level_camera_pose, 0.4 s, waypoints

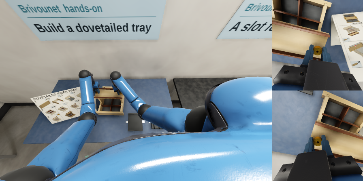R -144 709 428, 0 100 0, -89 0 -45, 24. L -359 704 435, 0 100 0, -100 0 -3, 26. Base. Camera 921, 0 84 54, 100 0 0
R464677357500600500411500455024 L410676359500600500400500497026 B500500500

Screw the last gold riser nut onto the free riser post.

R464677357500600500411501454000 L409676359500600500400500497000
